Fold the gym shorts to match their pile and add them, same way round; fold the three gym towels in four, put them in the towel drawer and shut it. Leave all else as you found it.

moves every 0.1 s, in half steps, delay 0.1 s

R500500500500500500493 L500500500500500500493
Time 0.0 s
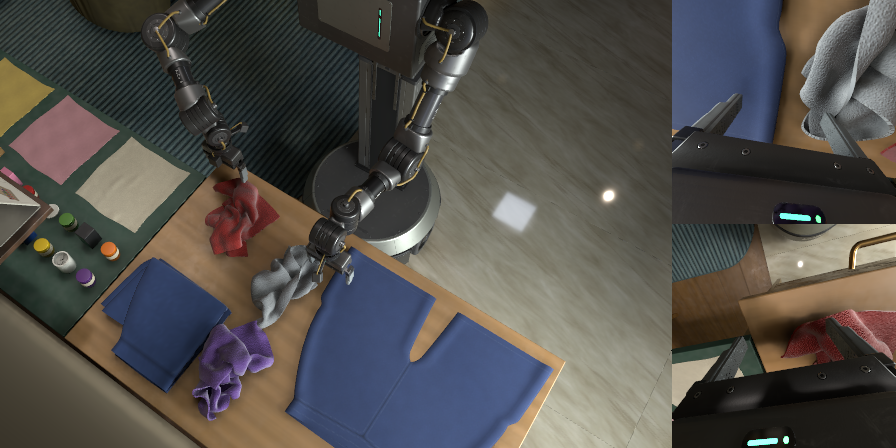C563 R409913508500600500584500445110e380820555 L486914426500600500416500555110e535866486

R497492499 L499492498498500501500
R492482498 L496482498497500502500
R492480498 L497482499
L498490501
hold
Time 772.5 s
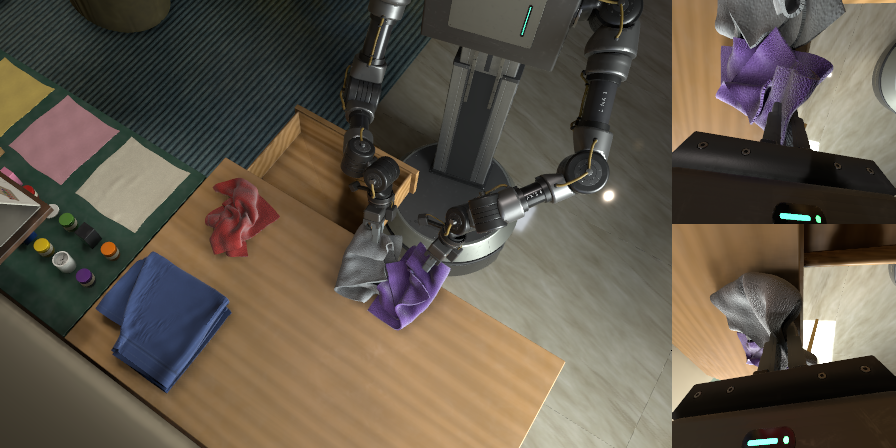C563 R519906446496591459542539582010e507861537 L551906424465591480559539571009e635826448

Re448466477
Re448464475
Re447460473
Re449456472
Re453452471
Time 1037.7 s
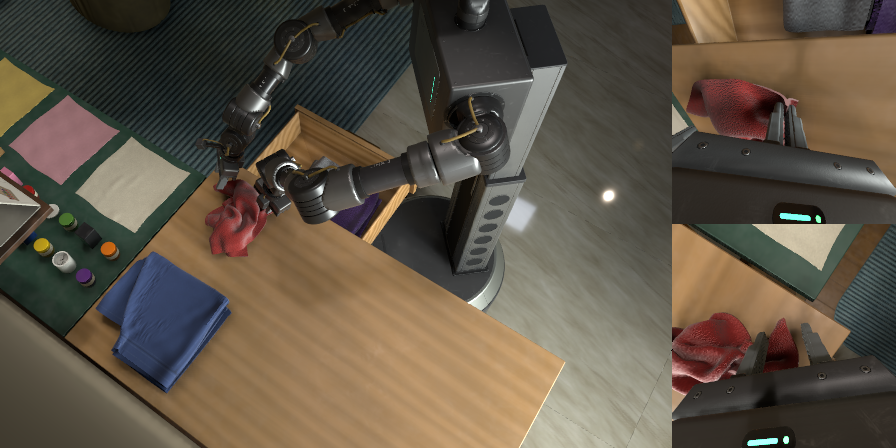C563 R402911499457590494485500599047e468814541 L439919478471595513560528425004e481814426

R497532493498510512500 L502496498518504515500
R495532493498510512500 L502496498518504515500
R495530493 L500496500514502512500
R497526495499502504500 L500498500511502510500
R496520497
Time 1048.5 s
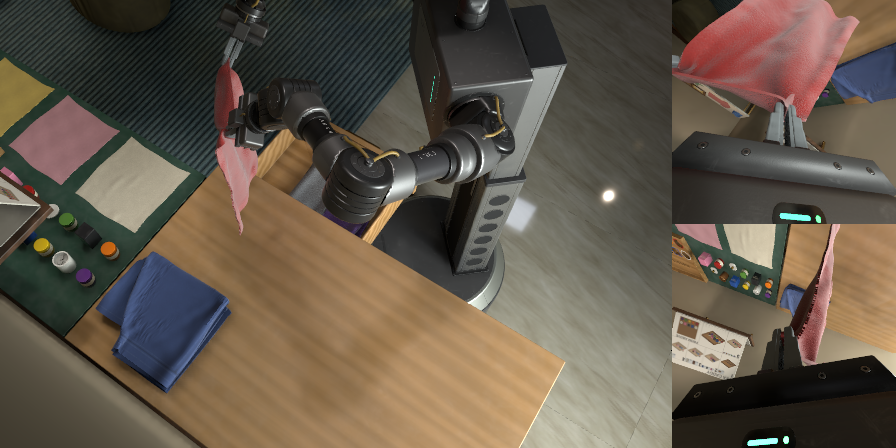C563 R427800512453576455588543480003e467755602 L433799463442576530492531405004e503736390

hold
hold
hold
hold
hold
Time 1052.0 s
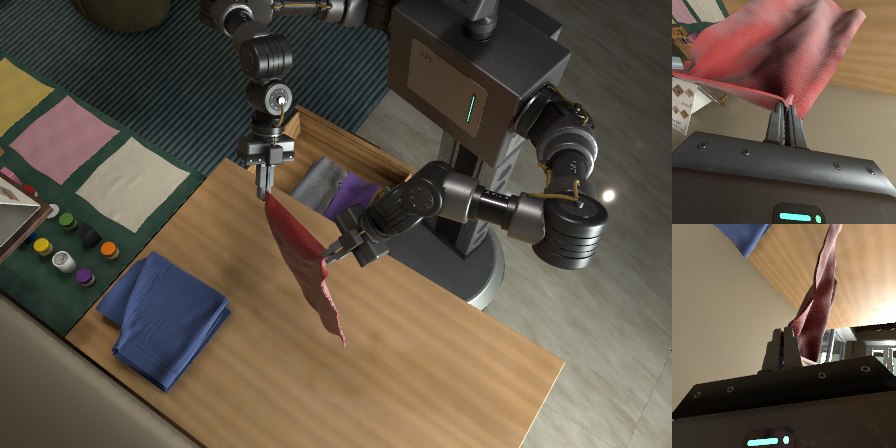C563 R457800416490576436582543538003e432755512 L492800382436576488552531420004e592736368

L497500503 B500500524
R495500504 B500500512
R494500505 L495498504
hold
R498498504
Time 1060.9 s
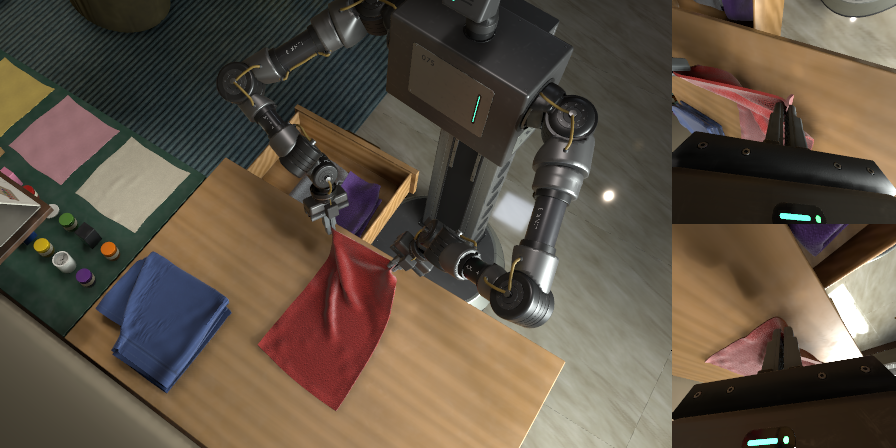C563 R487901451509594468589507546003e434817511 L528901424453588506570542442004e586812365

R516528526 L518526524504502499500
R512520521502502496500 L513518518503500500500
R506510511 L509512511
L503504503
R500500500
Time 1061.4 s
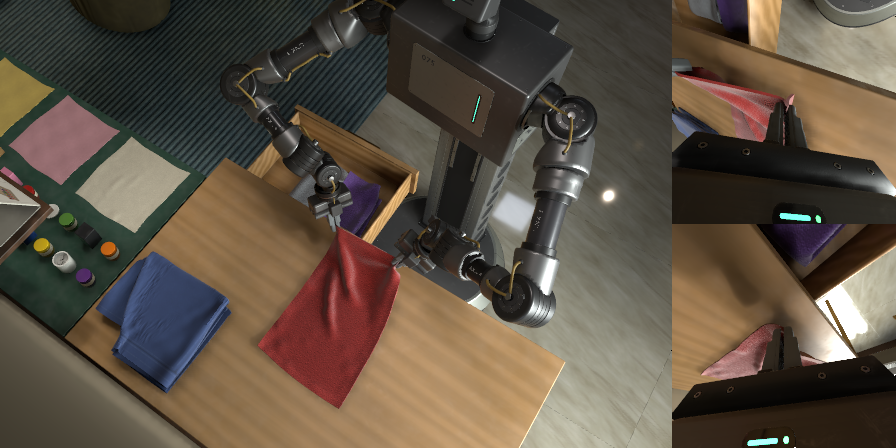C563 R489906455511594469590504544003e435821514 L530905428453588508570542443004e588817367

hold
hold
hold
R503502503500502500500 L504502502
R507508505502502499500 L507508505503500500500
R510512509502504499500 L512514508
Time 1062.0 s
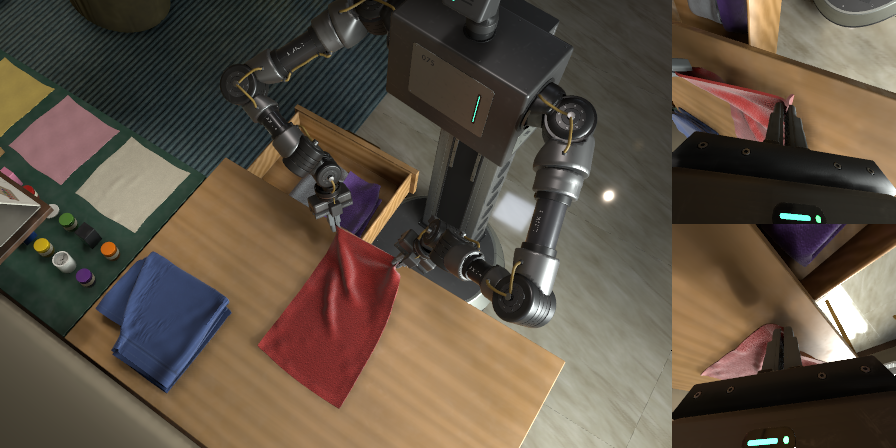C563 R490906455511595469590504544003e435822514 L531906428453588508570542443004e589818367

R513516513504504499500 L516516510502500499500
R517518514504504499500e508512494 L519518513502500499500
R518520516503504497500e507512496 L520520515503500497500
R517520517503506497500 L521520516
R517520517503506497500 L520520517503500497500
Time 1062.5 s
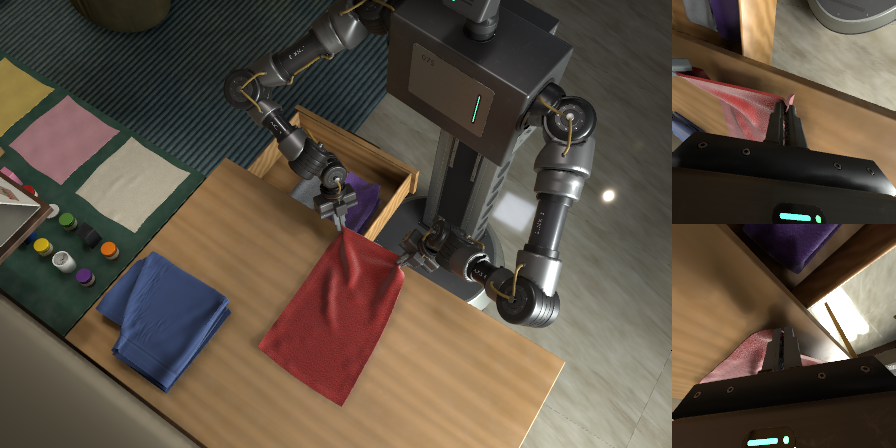C563 R494911458511595471591502541003e437825513 L535911431454588510571543444004e592823368

R518518519506506498500 L521520519e529532510
R519518520506508498500 L523518518502500496500e527532511
R519516520507510499500 L524518519502500496500e516524510
R519518520506510501500 L521518519502498496500e503518510
R517518520504508499500 L518518519501498494500e498516510
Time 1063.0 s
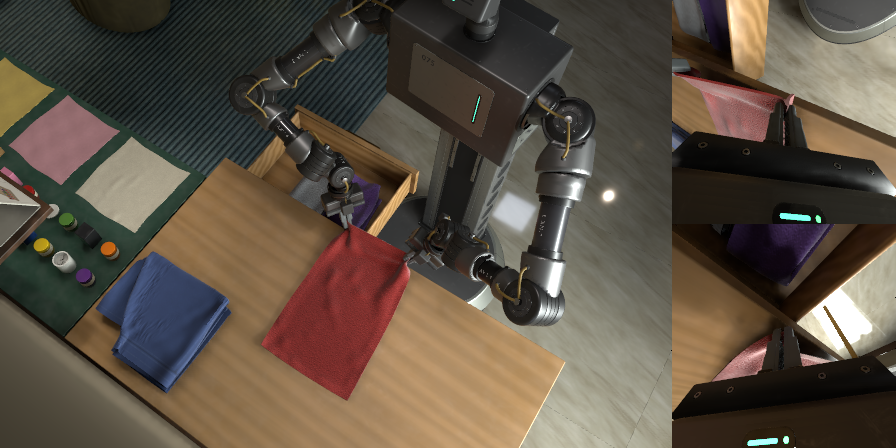C563 R499916463510596475594499534003e440830512 L540916436457589511572542445004e597829371

R513516518504506499500 L516516516501500494500
R507512515503504497500 L510512512499500493500
R505510509502502499500 L508510509498498494500
R501506504 L503506503496498495500
R498502501
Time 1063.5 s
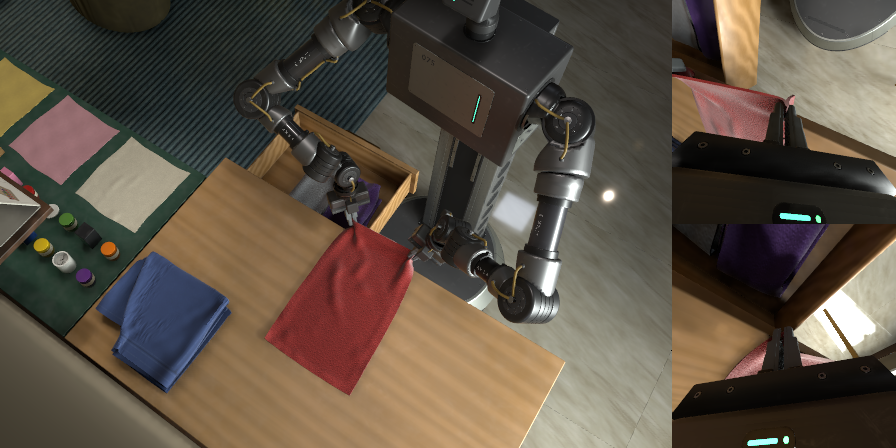C563 R502919466510597477595497531003e442833513 L543919439461592510575538445004e594832373

L502500499
hold
hold
R498500501500502500523 L502500499500500500522
hold
hold
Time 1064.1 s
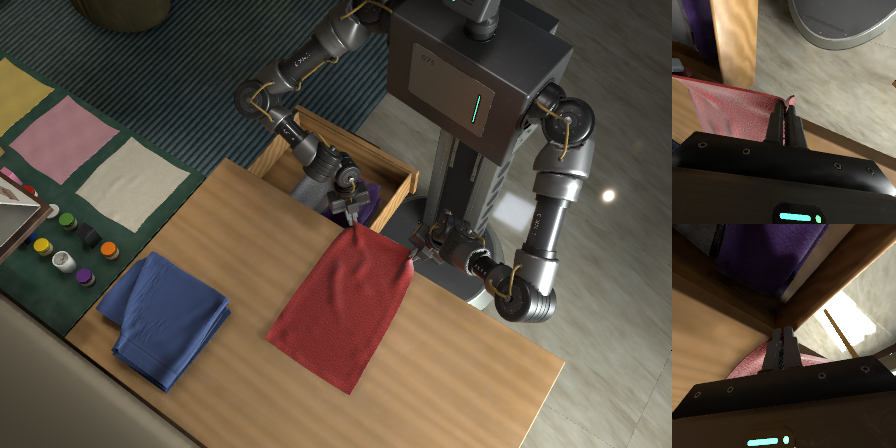C563 R501920467510597477595497530009e442833513 L543919439461592509575537445004e594832373

hold
hold
hold
hold
hold
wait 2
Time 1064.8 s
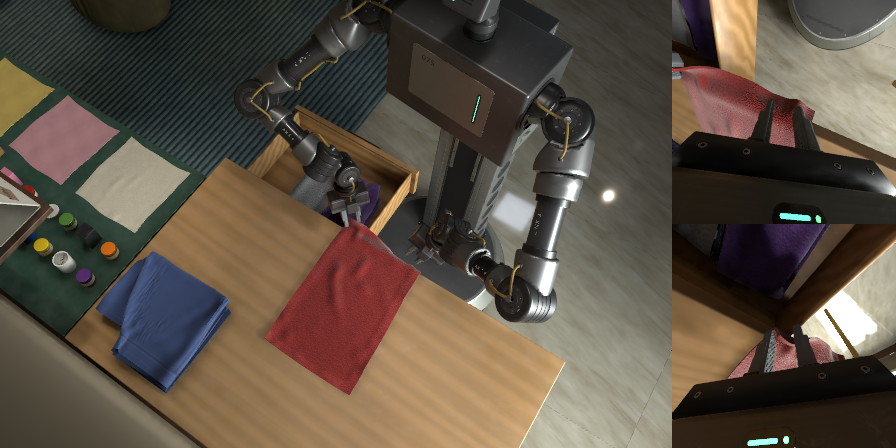C563 R501920467510597477595497530026e442833513 L543919439461592509575537445026e594832373

R502500499
hold
R502498499
hold
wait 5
R498498510500500500503 L505490503500500500506
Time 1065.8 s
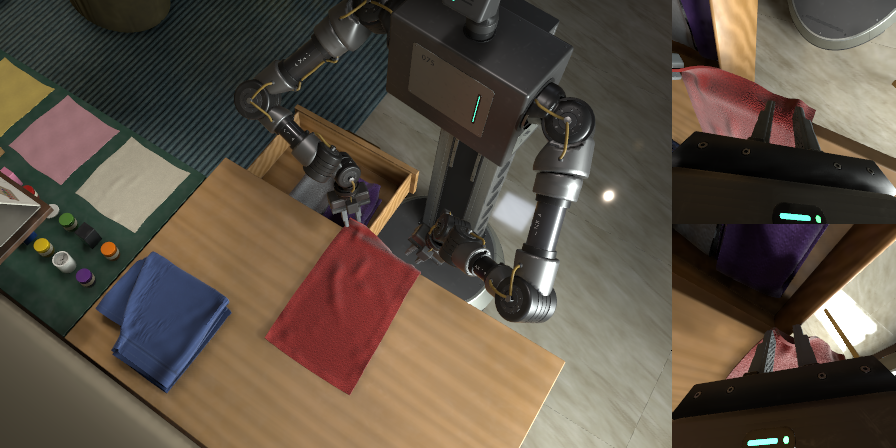C563 R501919466510597477595497530026e442833513 L543919439461592509575537445026e594832373

R498494520500500500507 L510480502500500500514
R499488530 L513466500
R500482531500500500504 L516456494500500500506
R502474530 L514446486
R503468526500500500503 L514442476500500500503e490444472
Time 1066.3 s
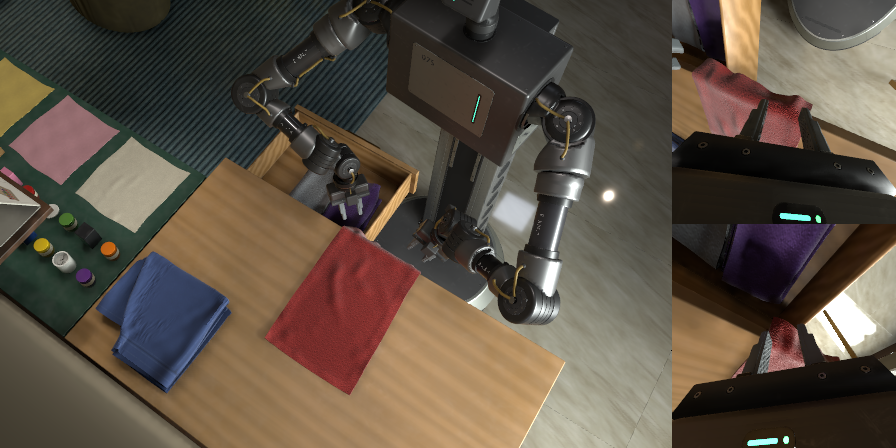C563 R501915474510597477595497530040e439831517 L547908437461592510575537445047e594826370

R503468519 L510448468e491440474
R502474512 L509460464496498498500e492448478
R501482504 L507470458492492499500
R500486500 L504478452487488497500
R502488499 L502482446486486499500
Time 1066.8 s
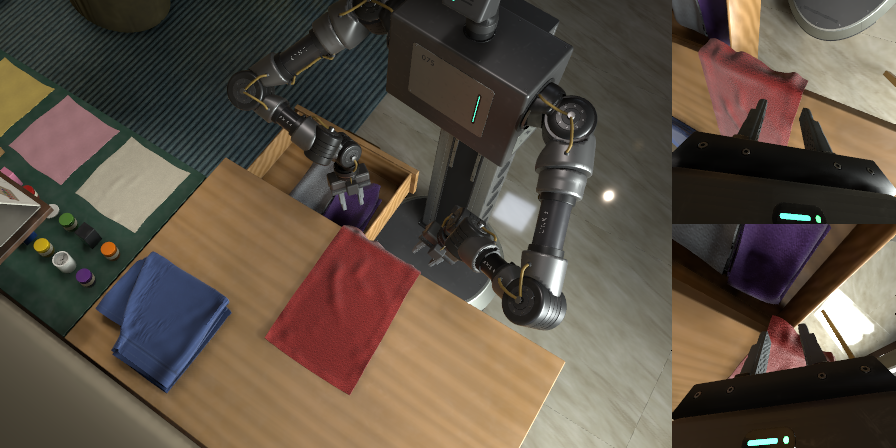C563 R502909476510597477595497530040e438828516 L549900428461592503577534447047e592814364

R503490497500500500503 L499484439483486498500
R503492497 L497486434483486498500e479466494
R503492497 L495486431483488498500e486470496
R505492496 L495488429485488497500e502480493
R506492498 L493490425485486497500e502480493
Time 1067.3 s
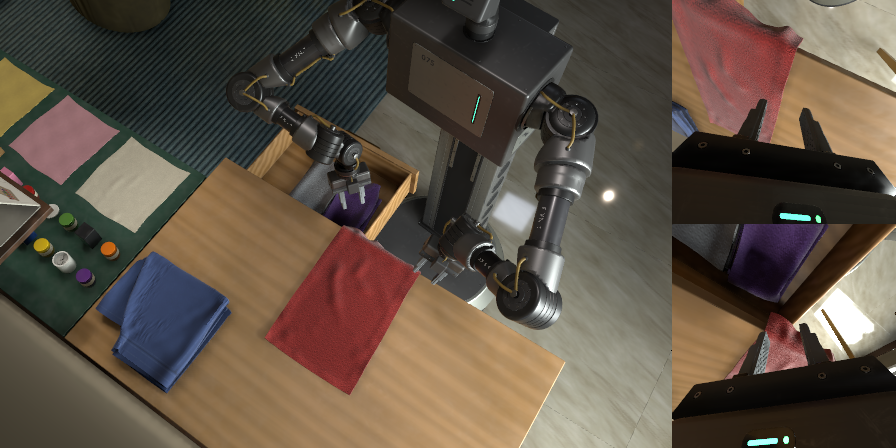C563 R502907475510597477595497530043e438826513 L548896411463592486584526452047e589805363

R506494498 L491490424484486500500e502476496
R505494496 L489492424484486500500e497472497
R505494496500500500503 L487492425483486498500e493478495
R505494496 L484492425483486498500e490480498
R505496496 L484494428484486500500e490482501
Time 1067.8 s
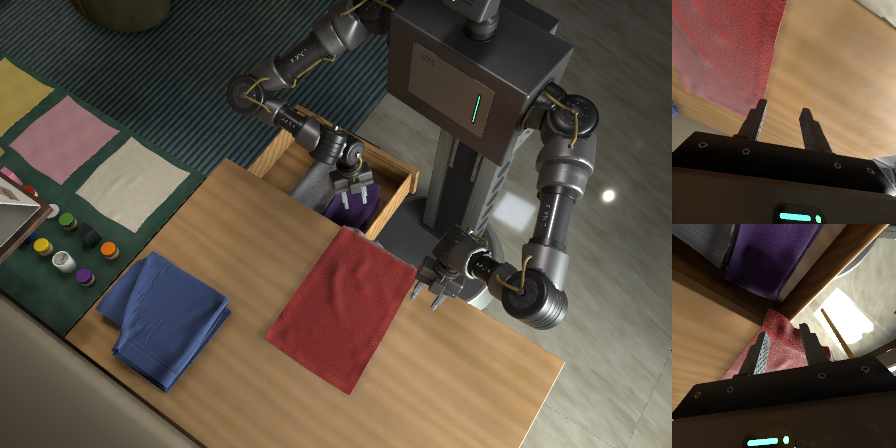C563 R504905474510597477595497530046e438826510 L544893390467588467590519460047e589800361

R505494496 L485496429484486500500
R505494496 L483498433485488497500
R505494496 L483498436486488496500
R505494496 L482498437488486495500
R506494495500498500503 L482502437489486493500
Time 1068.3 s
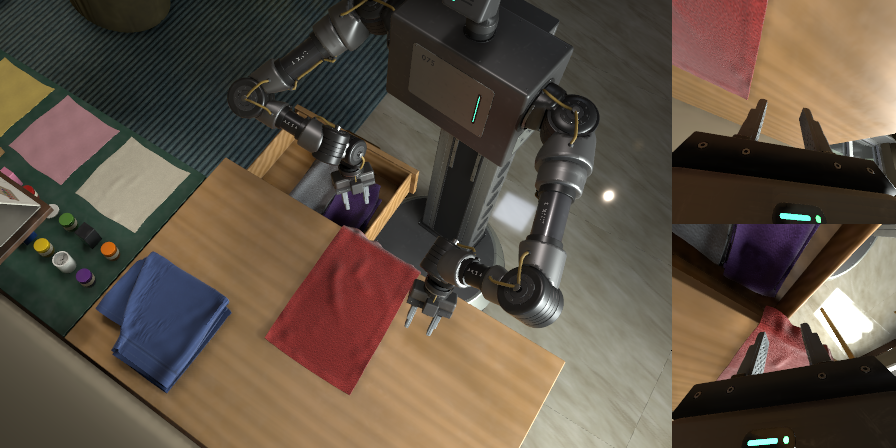C563 R505904473510597477595497530046e439825507 L539893372475585453595512470047e585797362

R505494493 L480504439489488493500
R505494493 L480506439489488493500e475496508
R505494493 L480508441489488493500
R505496493 L478508443491488495500
R505496493 L479510447492488494500
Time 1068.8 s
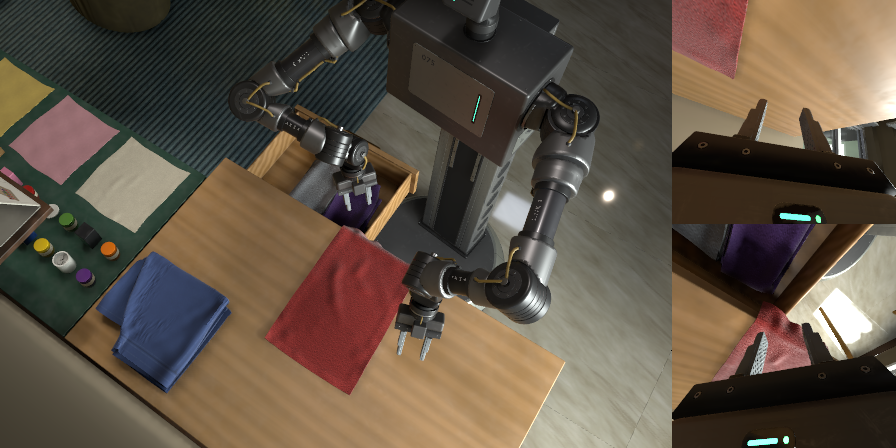C563 R506903471510597477595497531049e440824503 L534895357485581443598504480047e579797364

R505496493 L480508451492490494500
L485508463493492495500
R503498497 L488504473496494498500
L494502487497496500500
hold
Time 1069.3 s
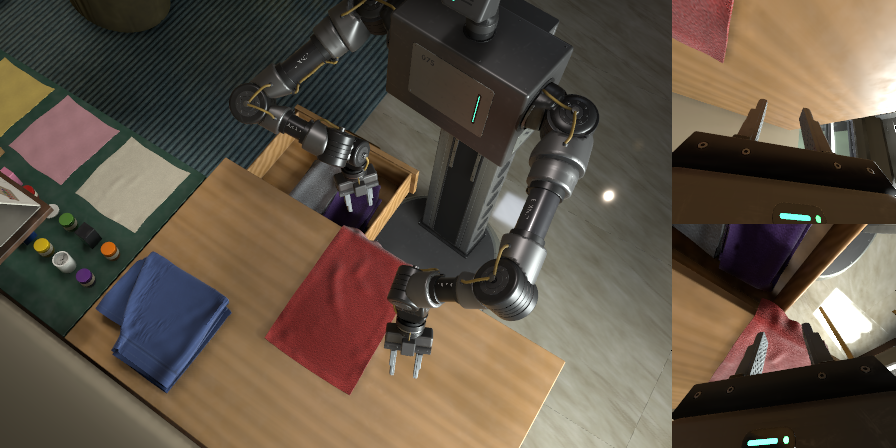C563 R507902470510597477595497531049e441823501 L531897349491579440599500485047e575799366

L500500500
hold
B500500499
B500500492
B500500478
L497500503 B500500461
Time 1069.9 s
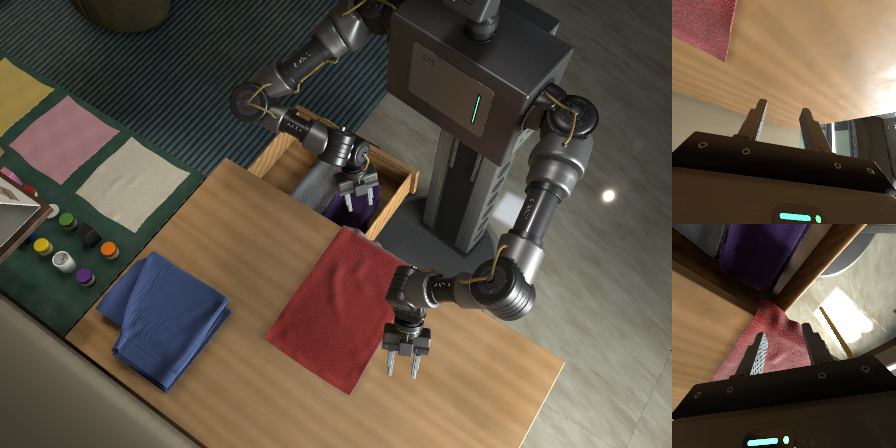C563 R506902472509597477596497528049e441823505 L527897350489579440598500483047e571799367

R497500503500502500500 B500500448
B500500438
L497498503 B500500431
L499498501500502500500 B500500428
R502500501 B500500429
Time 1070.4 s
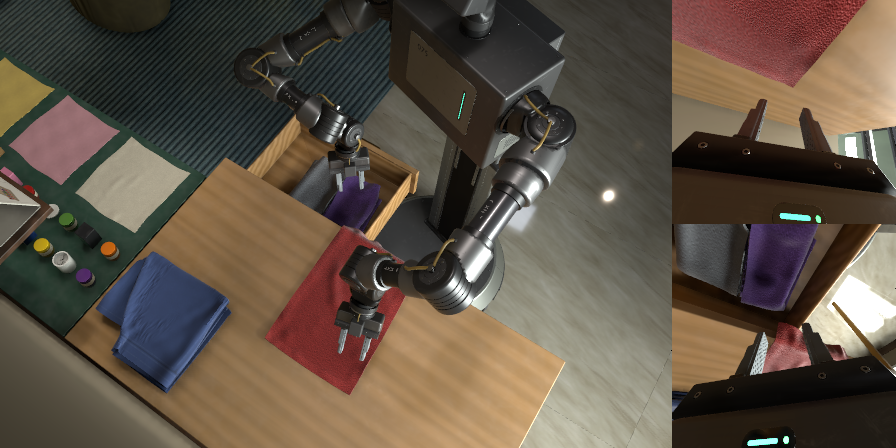C563 R500902490504597476600497505049e444823536 L491897367475579444592500460047e539799372

B500500433
B500500442
B500500453
L504500497 B500500467
B500500483
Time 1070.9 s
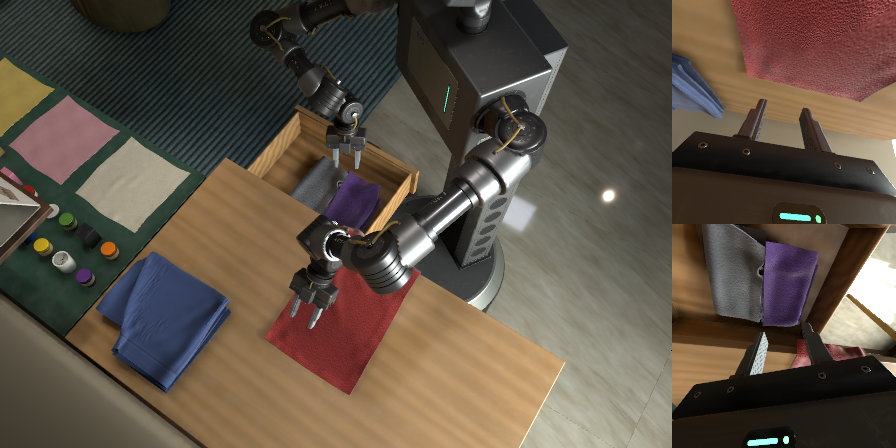C563 R498902506499597475599497485049e452823562 L465897387465579450582500442047e513799382

R502498496
L502502494500498500500
hold
R500500500 L499500502500500500500
hold
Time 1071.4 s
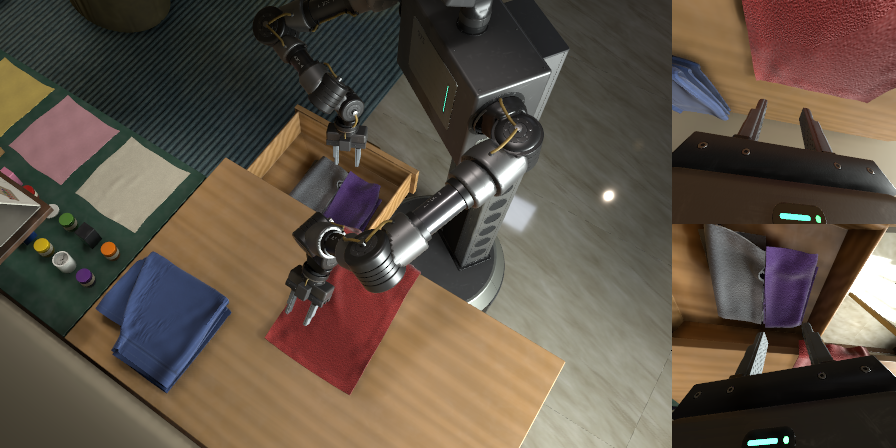C563 R498902506499597475599497484049e453823563 L465897387465579450582500442047e512799383

hold
hold
hold
R501500498496504498500 L498500499
R501500498493510495500 L498502499
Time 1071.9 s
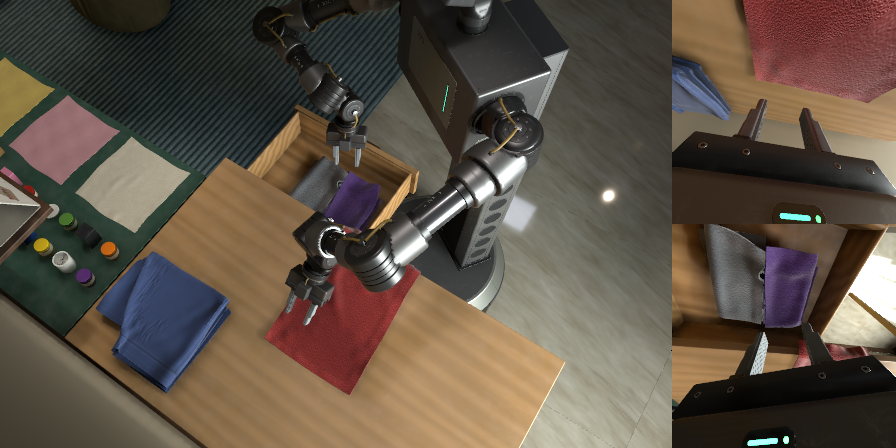C563 R498902506499597474598496482049e453824564 L464897387464579450582500442047e512799383

R503500499488514493500 L496502498
R502500496485518489503 L495504498
R502498495483522488500 L493504497500498500500
R503498493481524488500 L493504497
R503500493480526487500 L493506497
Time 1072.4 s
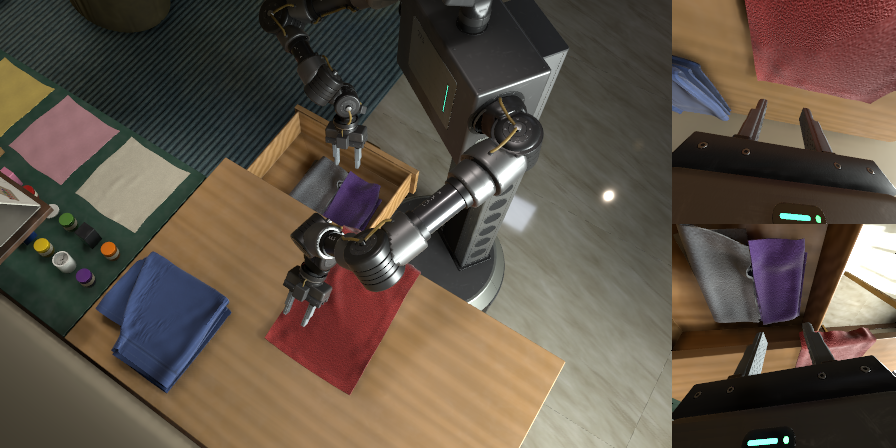C563 R499902504502593462593485468052e457828580 L463898387465579450582500443047e512800384

R502500490480526487500 L493506495
R502500490480526487500 L493506497
R505500489480526487500 L493506497500498500500
R505502489480526487500 L493508495
R503502488479526489503 L492506494
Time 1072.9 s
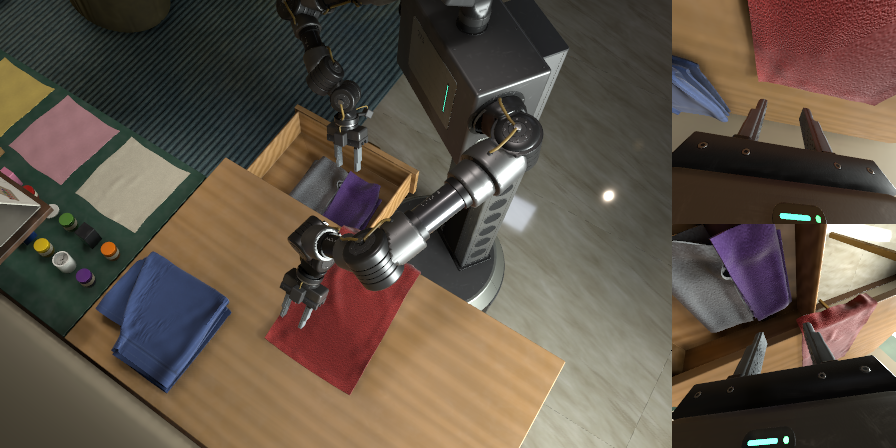C563 R499902502502584446581467451052e469835598 L461900386466579449583500444047e511801385

R503502488479528489500 L493506497
R503502488480528487500 L493506497
R504504486480526487500 L493508497
R504504486480526487500 L492510494500498500500
R504504486479526489500 L491510496
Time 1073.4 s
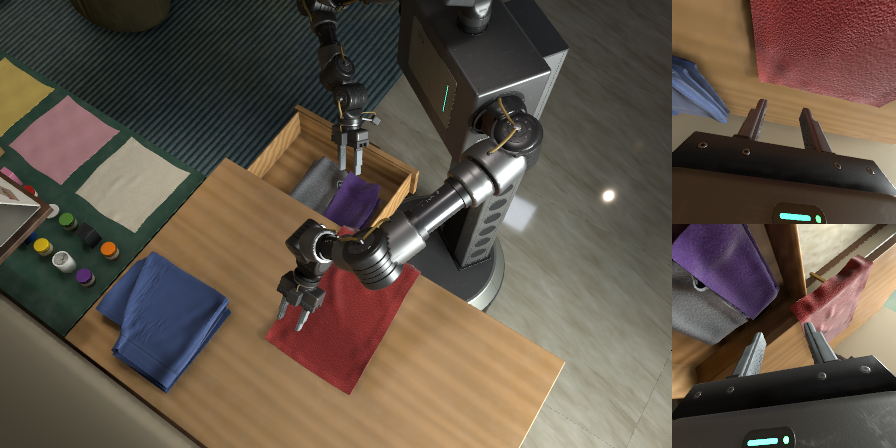C563 R500903499496574433563449441055e482842608 L459902384466579449583500444047e511802386

R504504486479526489500e545524517 L493508497
R504504486480526487500e543524512 L493508497
R504504486480526487500e544528508 L493508495
R505504485480526487500 L492510494500498500500
R505506485480526487503 L491508496
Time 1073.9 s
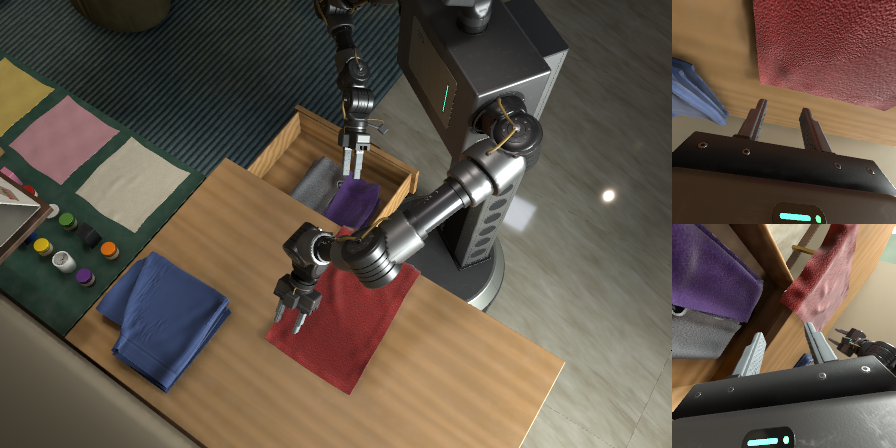C563 R501904495487561422542432440055e493849611 L457904383466579449583500445047e510804387

R503510484480526487500 L493508497
R504514482479526489505 L493510497
R505520478481528489500 L493512497
R508524477481526488500 L491512496
R507528475481526488500 L493512497
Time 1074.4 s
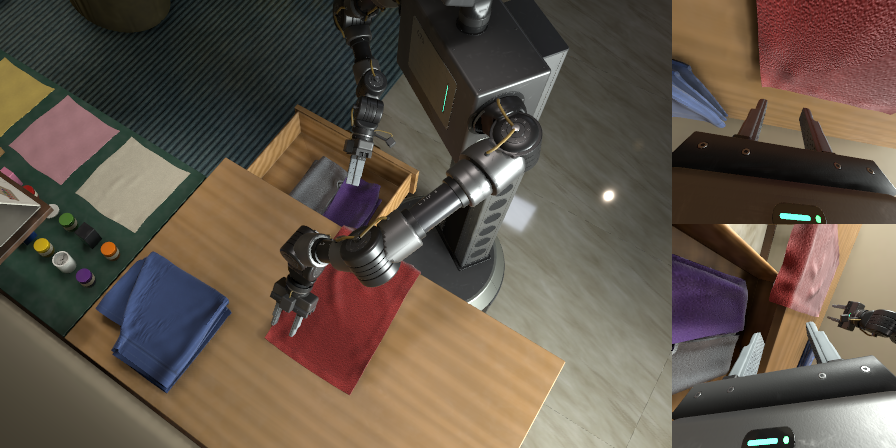C563 R502909490474549417519418446060e506858608 L454907382467579449584500445047e510806389

R506532472480526487503 L492510494
R507536468480526487500 L491510496
R507538468481526488500 L492512494
R507540468481526488500 L493514497
R510542467481526488500e558532442 L493514497
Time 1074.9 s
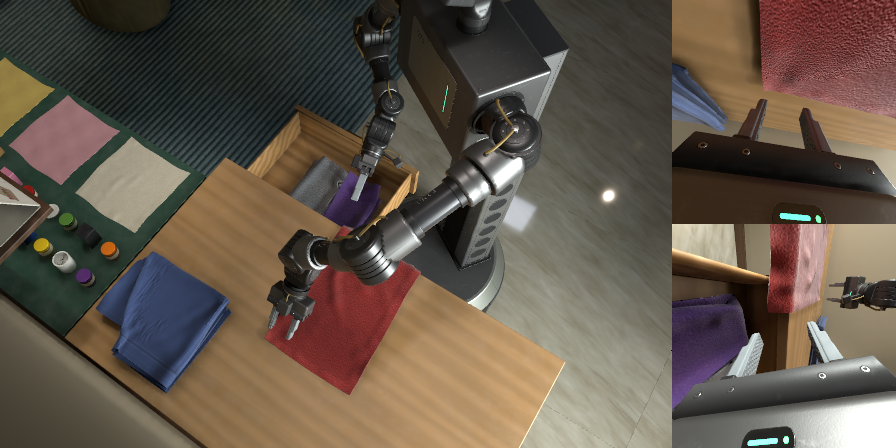C563 R504919481458537417496408461063e522868597 L452911381467579449584500445047e509809391

R508540471483524488500e552528442 L493512497
R508538471485522489503 L493510497
R505530478489518491500 L494508498
R505520485492512494500 L496506498
R501512492494506498500
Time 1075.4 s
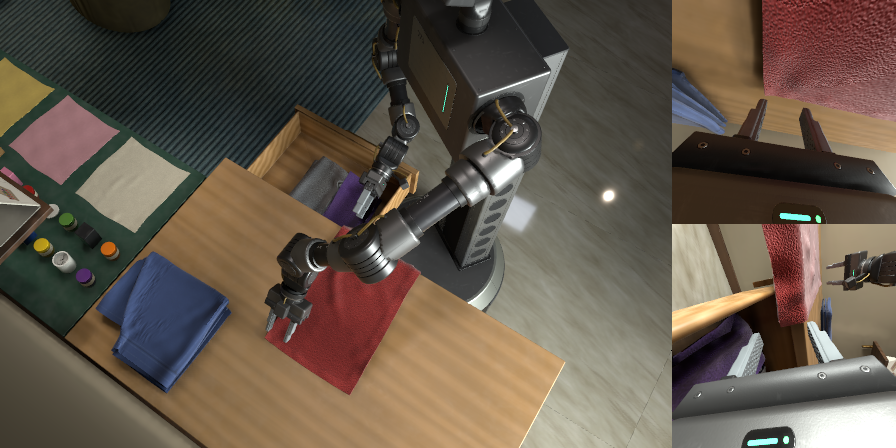C563 R505927475448531420484405474066e533873584 L450913380467579449584500445047e509811393

hold
hold
hold
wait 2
R497498497 L501502498
R494498493500500500503 L499502497
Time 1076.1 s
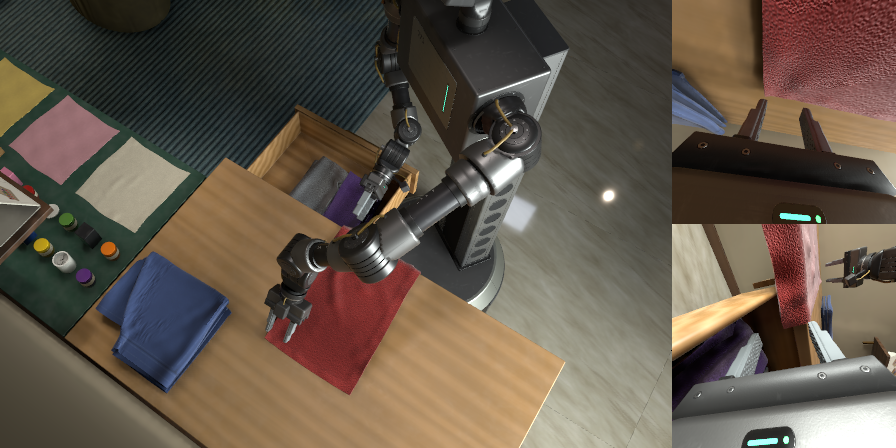C563 R505927475448531420484405474066e534874583 L450913380467579449584500445047e509811393

R492496488 L497504497e509510493
R491496485 L497504497
R488496482 L498506495
R486496481500500500503 L495504496
R485498480 L496506498
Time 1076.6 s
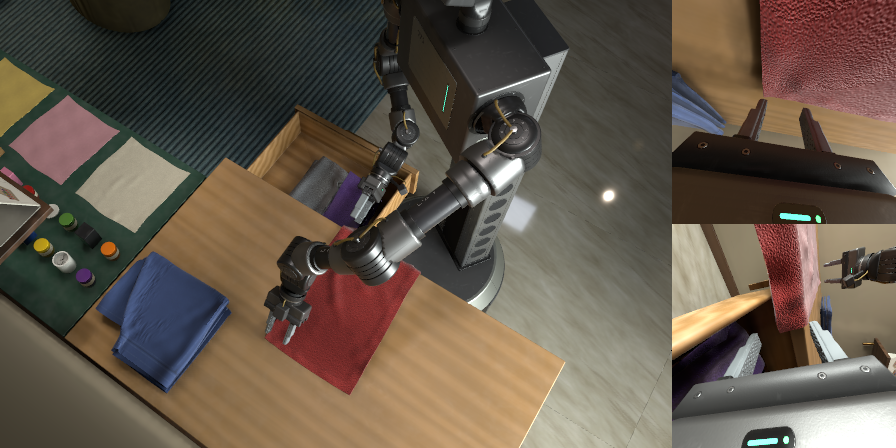C563 R503926471448531420484405474072e532874580 L450914379467579449584500445047e510813392

R485498478 L496506498
R486498477 L497506497
R486498477 L498504495
R483498475 L500504496
R483498475 L499504497
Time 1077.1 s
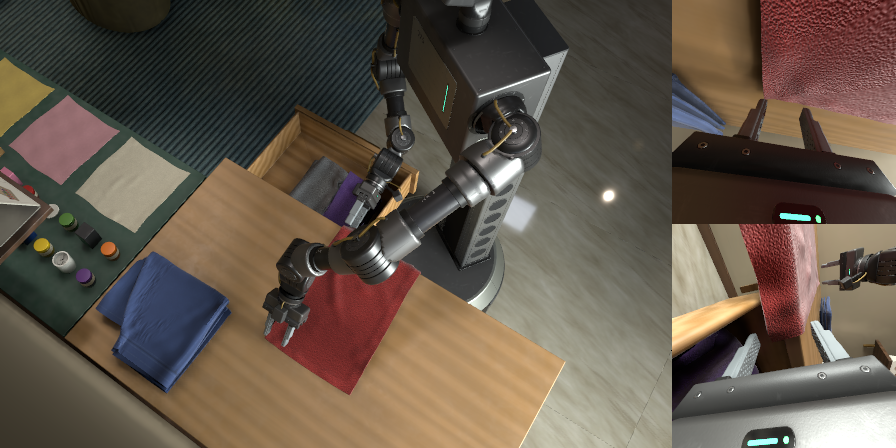C563 R499926465448531420484405474072e530875575 L449915378467579449584500445047e510814393

R486500477 L499504497
R490500483501500498491 L497504497
R495494491 L497508497
R500486500500500500481 L499510497
R505482509e493498512 L499510497
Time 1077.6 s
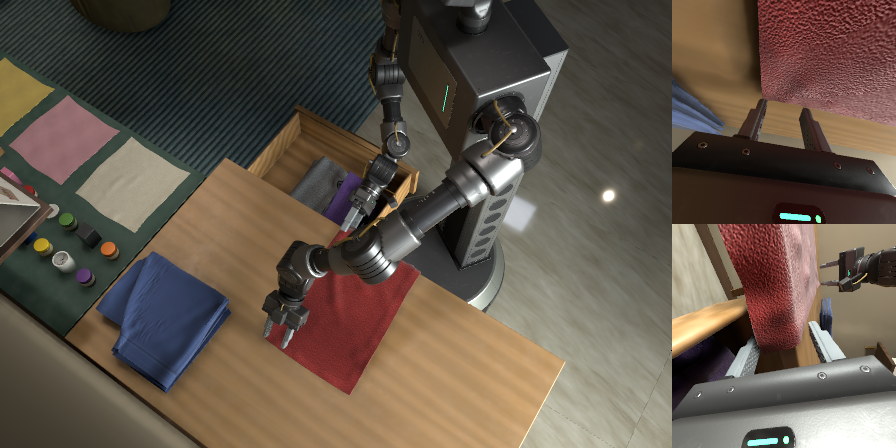C563 R496925461448531420483405474056e529875572 L448917378467579449584500445047e510816394

R506478511500500500492 L498508499
R505478513 L498510499
R508480512500500500494 L500510500
R509480510 L500508500
R506480507500500500497 L500504500
